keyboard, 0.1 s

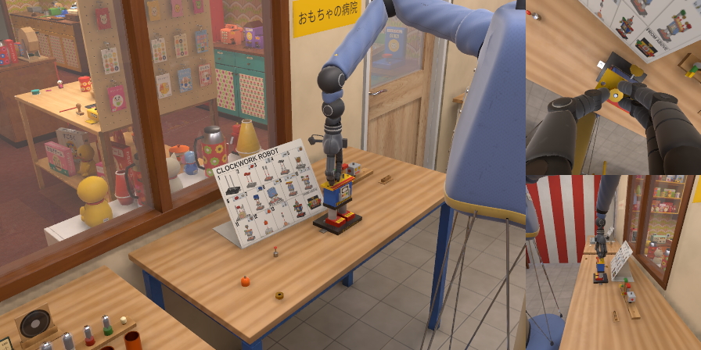R 211 800 1664, 0 100 0, 29 0 96, 13, tips 0 -17 176, 15 16 178, -15 19 178. Base. Camera 1000, -2 42 91, 100 5 0

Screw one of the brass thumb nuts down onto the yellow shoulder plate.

> a1 e10 x12
